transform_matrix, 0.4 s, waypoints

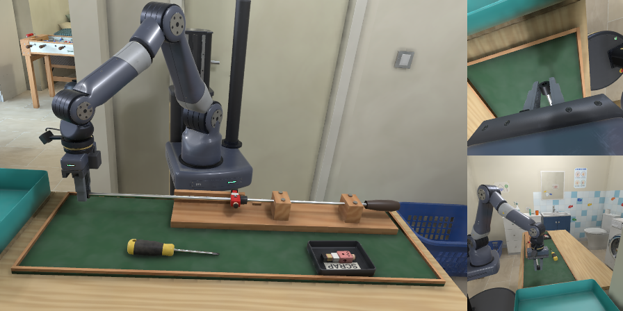R 379 -371 852, -1 0 -100, -97 24 1, 20. Base. Camera 1200 -274 1332, -86 30 -42, 29 95 8
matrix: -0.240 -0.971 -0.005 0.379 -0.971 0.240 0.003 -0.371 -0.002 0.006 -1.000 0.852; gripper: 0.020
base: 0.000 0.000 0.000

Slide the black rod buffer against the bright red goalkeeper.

matrix: -0.240 -0.971 -0.005 0.414 -0.971 0.240 0.004 -0.227 -0.003 0.006 -1.000 0.852; gripper: 0.000
